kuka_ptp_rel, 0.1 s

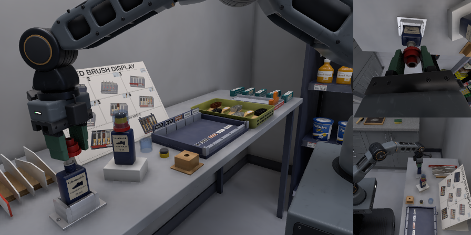R joints -31 49 64 0 66 -160, 562 298 152, 0 0 -100, 18 -98 0, 40. Torso joints 522. Base. Camera 127 526 346, 57 -76 -30, -81 -59 -4

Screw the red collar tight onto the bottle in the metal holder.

PTP_REL {A1 0.06, A2 0.72, A3 -0.44, A4 0.00, A5 -0.29, A6 -0.05}
GRIP(28.9)
